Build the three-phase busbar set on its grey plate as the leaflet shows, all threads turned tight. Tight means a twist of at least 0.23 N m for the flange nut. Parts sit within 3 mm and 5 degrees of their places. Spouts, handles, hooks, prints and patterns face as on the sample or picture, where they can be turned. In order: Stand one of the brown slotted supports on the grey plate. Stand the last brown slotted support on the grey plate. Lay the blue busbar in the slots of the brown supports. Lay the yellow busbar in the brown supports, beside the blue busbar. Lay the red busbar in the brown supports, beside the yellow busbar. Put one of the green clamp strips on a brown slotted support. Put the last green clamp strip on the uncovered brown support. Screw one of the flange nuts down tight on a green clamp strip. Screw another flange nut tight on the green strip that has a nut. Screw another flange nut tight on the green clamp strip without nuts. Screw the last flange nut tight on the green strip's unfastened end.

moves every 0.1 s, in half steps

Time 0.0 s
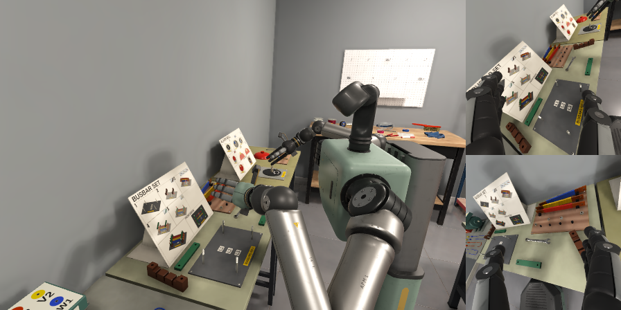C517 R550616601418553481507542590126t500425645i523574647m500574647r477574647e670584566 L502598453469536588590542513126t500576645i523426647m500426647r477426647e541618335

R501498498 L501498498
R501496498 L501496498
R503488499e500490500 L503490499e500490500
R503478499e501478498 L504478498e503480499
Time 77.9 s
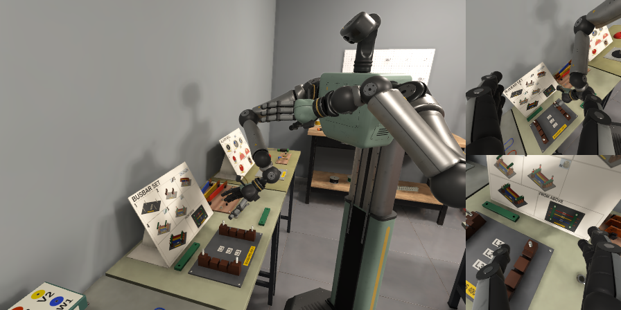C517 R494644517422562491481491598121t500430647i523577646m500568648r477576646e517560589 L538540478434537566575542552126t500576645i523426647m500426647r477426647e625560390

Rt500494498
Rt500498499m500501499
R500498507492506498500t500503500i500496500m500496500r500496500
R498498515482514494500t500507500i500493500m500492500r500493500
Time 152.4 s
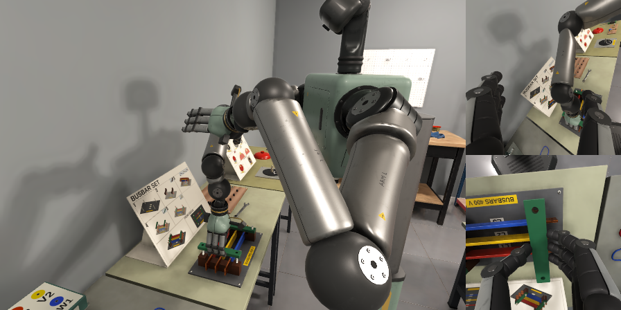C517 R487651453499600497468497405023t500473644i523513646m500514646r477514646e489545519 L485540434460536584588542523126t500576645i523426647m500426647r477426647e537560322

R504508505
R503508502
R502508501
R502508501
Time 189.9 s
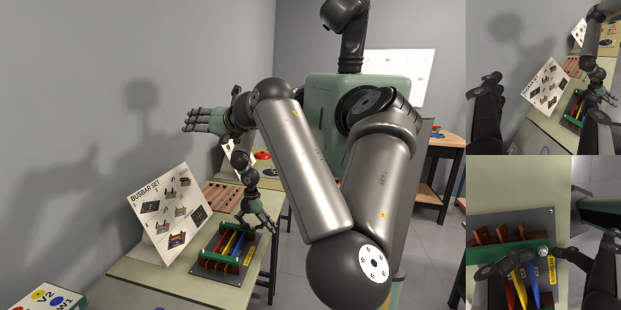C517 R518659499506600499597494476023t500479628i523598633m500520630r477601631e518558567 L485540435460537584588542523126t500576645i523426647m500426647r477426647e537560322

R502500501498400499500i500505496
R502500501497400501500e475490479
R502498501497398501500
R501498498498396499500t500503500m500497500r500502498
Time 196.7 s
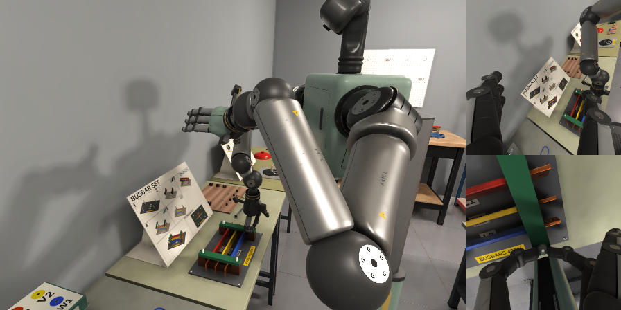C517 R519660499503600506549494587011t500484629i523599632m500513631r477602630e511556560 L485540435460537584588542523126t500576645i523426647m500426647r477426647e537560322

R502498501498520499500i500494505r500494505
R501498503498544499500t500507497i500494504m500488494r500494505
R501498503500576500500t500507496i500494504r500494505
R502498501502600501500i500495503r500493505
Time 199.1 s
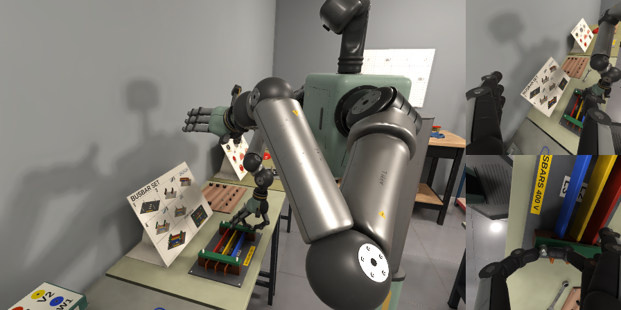C517 R518660499481598500402481505011t500485628i523591638m500514631r477591638e535569572 L485540435460537584588542523126t500576645i523426647m500426647r477426647e537560322

R505500496501500503500t500498500
R504498500500464500500e501482514
R505500503500432496500t500497501m500500499
R502500501501410491500t500495500m500503499
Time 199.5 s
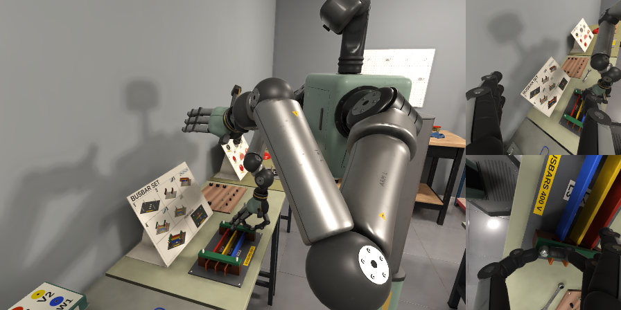C517 R518660499482598497403482484014t500483628i523591638m500515631r477591638e536567574 L485540434460536584588542523126t500576645i523426647m500426647r477426647e537560322

R500498500503402488500t500495500i500505496m500505499r500505496e481472505
R500498500506398485500t500495500i500508494m500505499r500508494
R501498498506398490500t500497501i500508494m500503500r500509493
R501498498506398494500t500499500i500508495m500501500r500507494
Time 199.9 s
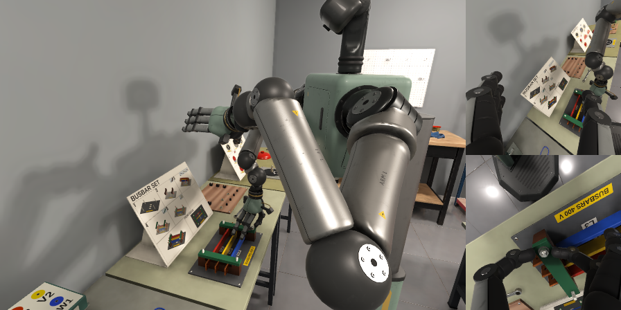C517 R518660499495600493439492421024t500479628i523597633m500520630r477598633e531563573 L485540435460537584588542523126t500576645i523426647m500426647r477426647e537560322

R502498501503400499500i500505496m500499500r500505496
R502500501500400500500t500501500e482488494
R503500502498400499500i500502499
R503498499498398499500
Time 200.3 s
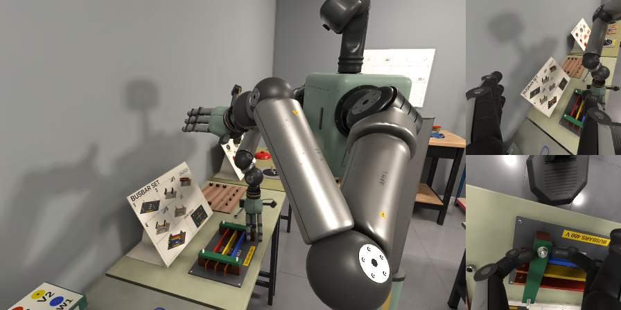C517 R518660499500600494509494401023t500479628i523602629m500519630r477603629e527561572 L485540435460537584588542523126t500576645i523426647m500426647r477426647e537560322

R501500498497398501500
R500500500497398501500
R501498503500398500500e473490487
R502498501500400500500
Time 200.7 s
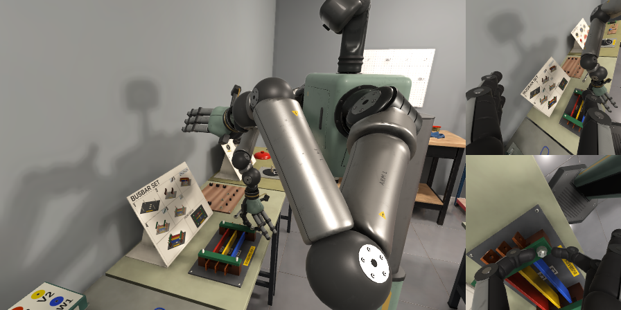C517 R518660499505600496575494434022t500479629i523603629m500519630r477603629e523560570 L485540435460537584588542523126t500576645i523426647m500426647r477426647e537560322

R503500499498398499500e467486481
R502500501498400499500
R502498501499398502500
R502498501499400502500
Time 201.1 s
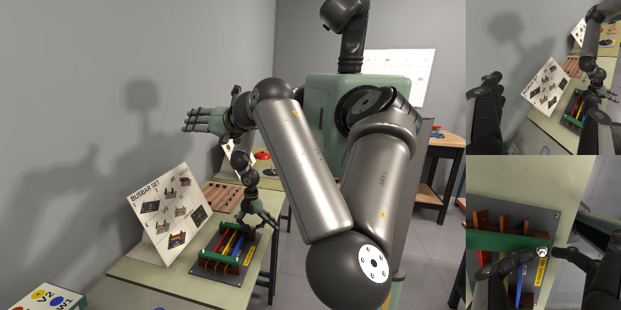C517 R518660499506600500600494504022t500479629i523603629m500519630r477603629e518558566 L485540435460537584588542523126t500576645i523426647m500426647r477426647e537560322

R502498501498398499500e474490481
R500500500498400499500t500502500m500498500
R502500501500400500500t500504500m500495500
R502500501500408500500
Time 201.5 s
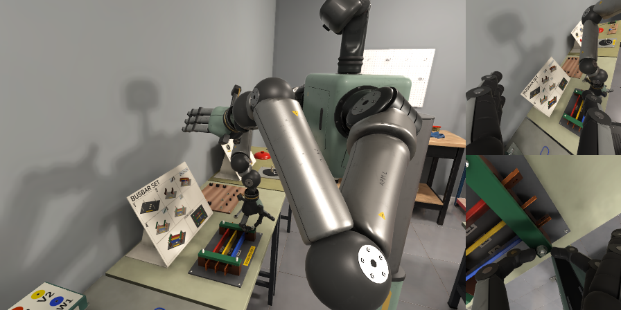C517 R518660499504600504570494571020t500480629i523603629m500518630r477603629e513556562 L485540435460537584588542523126t500576645i523426647m500426647r477426647e537560322

R500498500498432499500t500504500m500495500
R502498501498458499500t500503500m500495500
R504498500499480502500t500503500
Rt500501500
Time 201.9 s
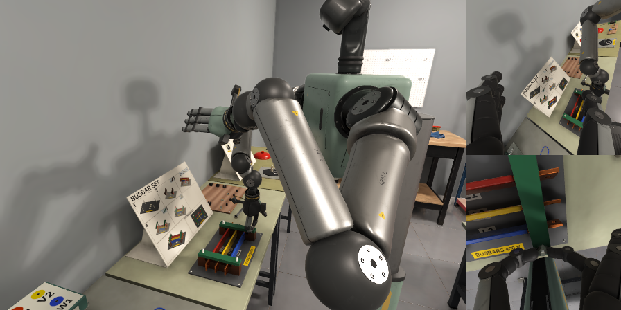C517 R518660499502600505540494592011t500483629i523603629m500513631r477603629e512555561 L485540434460536584588542523126t500576645i523426647m500426647r477426647e537560322

Rt500501498i500499501m500497498
R502500501t500503497i500495504m500493496r500497503
R502500501500506500500t500506496i500494505m500490494r500493506
R503500499501518498500i500494505r500492506
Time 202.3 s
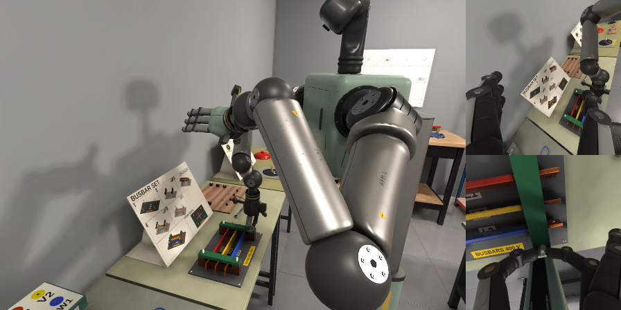C517 R518660499502600505541494591010t500483628i523599632m500511629r477600631e512556561 L485540434460537584588542523126t500576645i523426647m500426647r477426647e537560322

R503500499503538499500t500507496i500494505m500490495r500493506e496500495
R503500499502568501500i500494505r500494505
R503500499502592501500i500493505r500493504
R503500499502600501500i500493504
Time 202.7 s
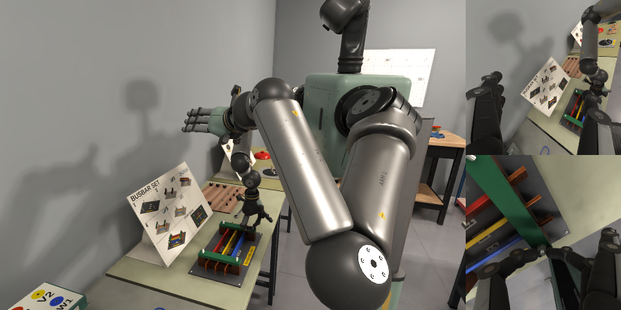C517 R518660499505600504578494563010t500484628i523593637m500511630r477592638e513556562 L485540434460536584588542523126t500576645i523426647m500426647r477426647e537560322

R504500500502600501500
R504500500502602501500i500495503e516504516
R504500500503600499500i500493504
R504500500501600498500
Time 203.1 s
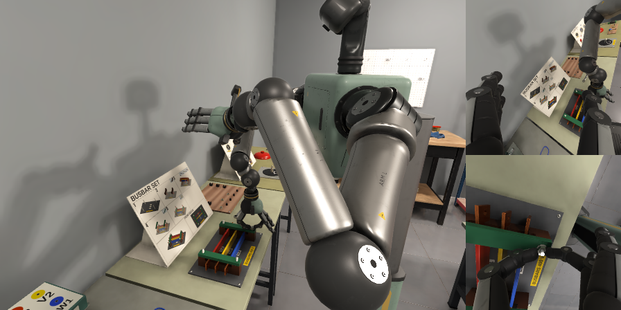C517 R518660499506600500600494493010t500483629i523586642m500511630r477583643e517558565 L485540434460537584588542523126t500576645i523426647m500426647r477426647e537560322

R504502500500602500500
R506502501502602501500
R506502501502602501500i500498501e520504514
R506502501503602499500
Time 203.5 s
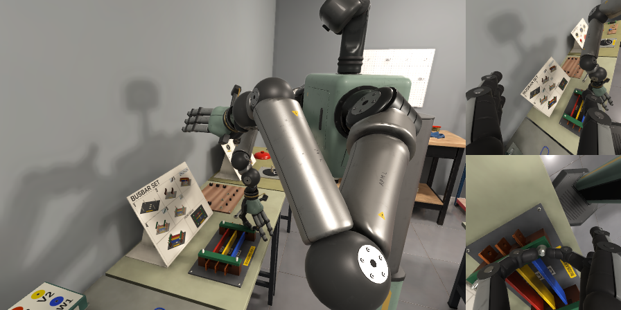C517 R518660499504600496567494426010t500483629i523581644m500511629r477583644e522559569 L485540435460537584588542523126t500576645i523426647m500426647r477426647e537560322

R507500500503600499500
R507500500502600501500
R507502500502600501500
R509502501500600500500e513506505
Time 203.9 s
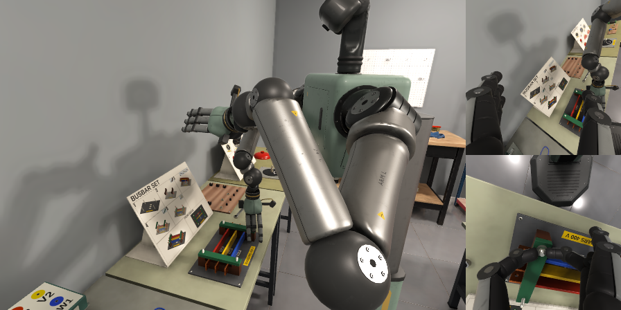C517 R518660499500600494498494400010t500483629i523580644m500511629r477583644e526561571 L485540435460537584588542523126t500576645i523426647m500426647r477426647e537560322

R507500500500602500500
R507500500499602502500
R507500500497600505500
R509502501493600512500
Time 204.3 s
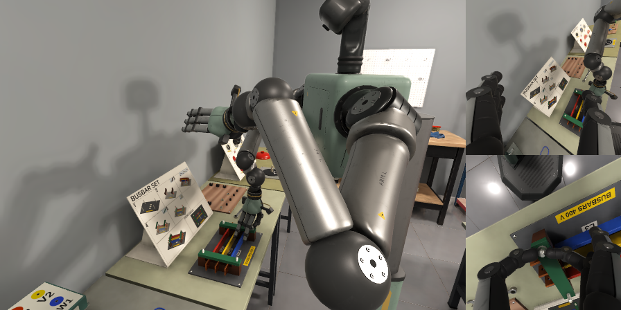C517 R517660499494600494430492429010t500484628i523580644m500511630r477583644e530563573 L485540435460537584588542523126t500576645i523426647m500426647r477426647e537560322

R510502499491600516500
R510502499495598513500e514520496
R508502498499592509500t500504498i500499500m500492496r500504498e499534478
R506502497501568505500t500501500i500499500m500497499r500501499
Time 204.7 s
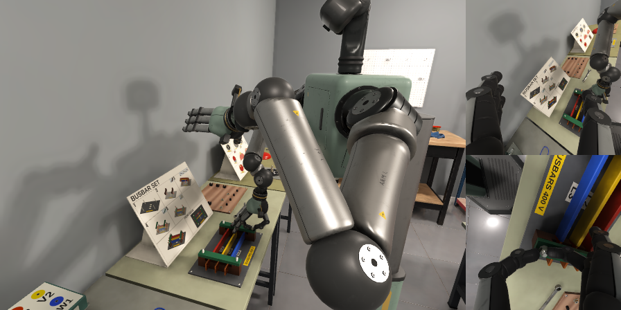C517 R518660499482598499402482494010t500485627i523580645m500513631r477584643e534568573 L485540435460537584588542523126t500576645i523426647m500426647r477426647e537560322

R505500499502538501500t500499501i500501500m500499500r500500501
R507500500500502500500t500497501i500501500r500499501
R506500501500470500500m500500499
R505500503500436496500t500496500m500500499e502470524
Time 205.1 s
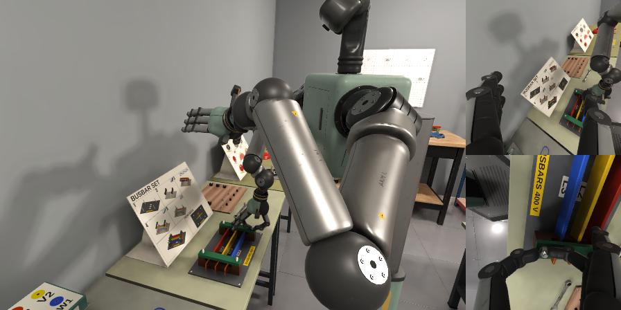C517 R518660499481598500402481501013t500484628i523580644m500515631r477583644e535569572 L485540434460536584588542523126t500576645i523426647m500426647r477426647e537560322

R503498502500412493500t500495500i500504498m500503499r500504498
R500498500503398488500t500494501i500511494m500505500r500510494
R501498498506392485500t500496501i500512492m500505500r500508495e464482486
R499498497507392488500t500498501i500511493r500511492
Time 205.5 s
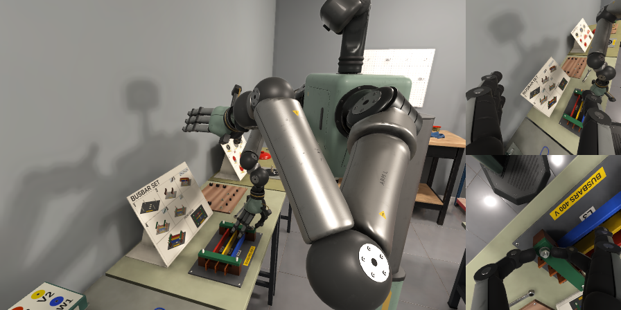C517 R518660499492600494424490435022t500479628i523590640m500519631r477590640e531563573 L485540435460537584588542523126t500576645i523426647m500426647r477426647e537560322

R500498500504392493500m500501500r500507495
R502498501502392497500i500512490m500499500r500505496
R504500500498392499500i500509492r500504496
R502498501497394501500i500507494r500504497e482488492
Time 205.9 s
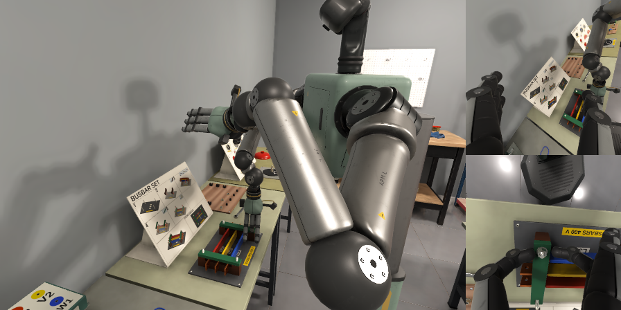C517 R519660498500600494495494400023t500479629i523597634m500520630r477596635e527562572 L485540434460537584588542523126t500576645i523426647m500426647r477426647e537560322

R502498501497394501500
R500498500498392499500
R502500501498390499500i500504496r500504497
R502500501498394499500i500504496r500504496e473490482
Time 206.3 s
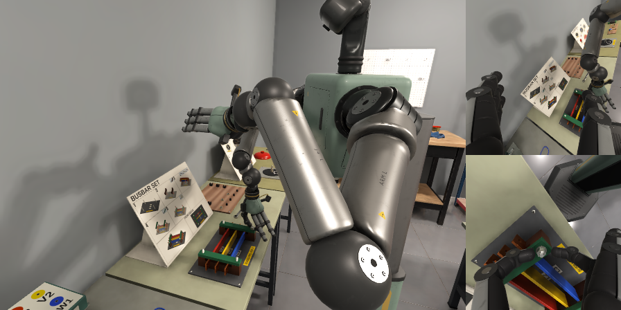C517 R519660499505600496568493427023t500479629i523599632m500519630r477598633e523560570 L485540435460537584588542523126t500576645i523426647m500426647r477426647e537560322

R502498501497394501500r500504496
R500498500497394501500
R503500499499396502500
R502502501501420503500
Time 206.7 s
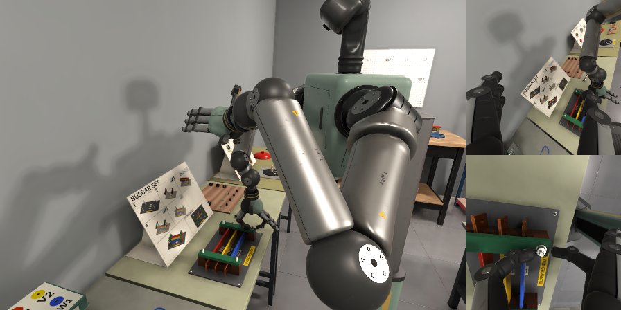C517 R519660499506600500600494498023t500479629i523599632m500519630r477602629e518558566 L485540435460537584588542523126t500576645i523426647m500426647r477426647e537560322

R502504501500448504500
R502504501498474503500
R504502500499492502500t500500501
R504502500
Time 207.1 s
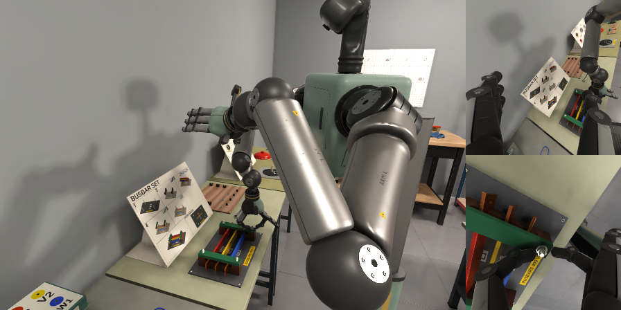C517 R518660499503600501597497523022t500479628i523599632m500519630r477602629e517558565 L485540435460537584588542523126t500576645i523426647m500426647r477426647e537560322

hold
Rt500499502
R502500501500494500500
R502500501500486500500t500500502i500503497m500499500
R500498500499482502500t500503501m500495500
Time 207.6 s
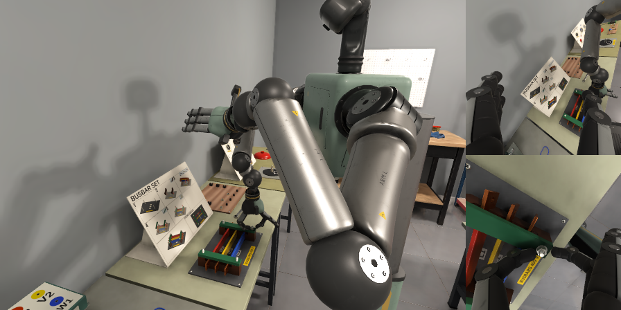C517 R518660499503600501596497528022t500480628i523599632m500519630r477602629e517558565 L485540435460537584588542523126t500576645i523426647m500426647r477426647e537560322

R500498500499484502500t500504501
R500498500500490500500t500504500m500495500
Rt500504500m500495500
Rt500503500m500495500
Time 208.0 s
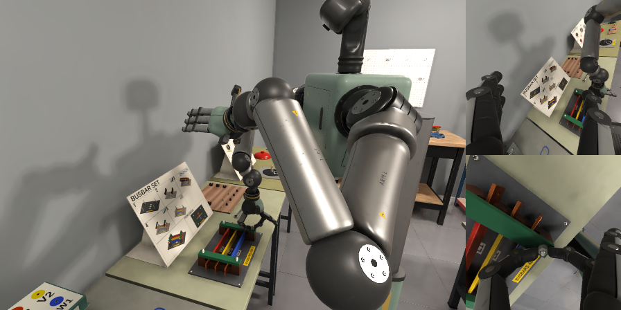C517 R518660499502600501593497536012t500484629i523598633m500514631r477602629e517558565 L485540435460537584588542523126t500576645i523426647m500426647r477426647e537560322

Rt500503500m500495500
Rt500501498m500496497
Rt500509494i500501499m500485490r500496503
R502502501500502500500t500516488i500498501m500476481r500494505
Rt500518487i500496504m500474480r500494505
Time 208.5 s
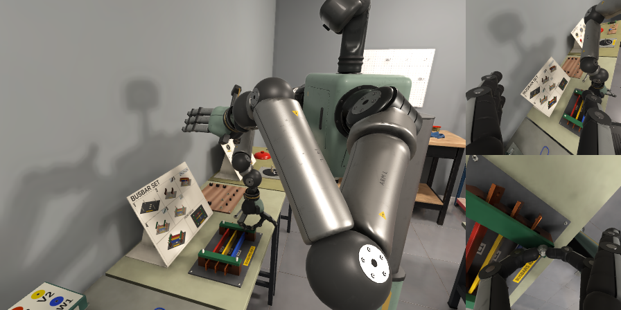C517 R518660499502600501594497535009t500484629i523595635m500511630r477599632e517558565 L485540434460537584588542523126t500576645i523426647m500426647r477426647e537560322

R502502501500504500500t500519487i500495504m500472480r500494505
R502502501500508500500i500496503r500494505
R502502501500516500500i500496503r500493505
R502502501500524500500t500519486m500472479r500493504e498500499
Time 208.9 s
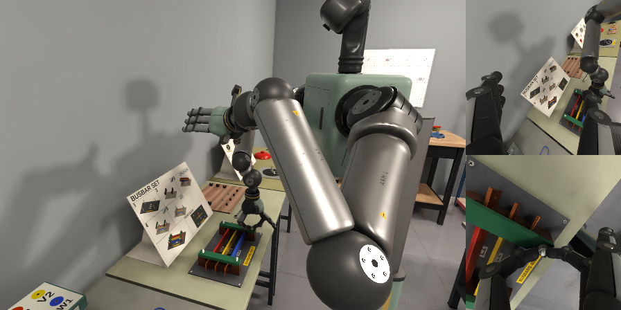C517 R518660499502600501596498527009t500485629i523591639m500511630r477592638e517558565 L485540434460536584588542523126t500576645i523426647m500426647r477426647e537560322

R503502499500528500500r500493504
R503502499500528500500r500493504
R503502499500528500500r500493504
R503502499500528500500i500499500r500493504
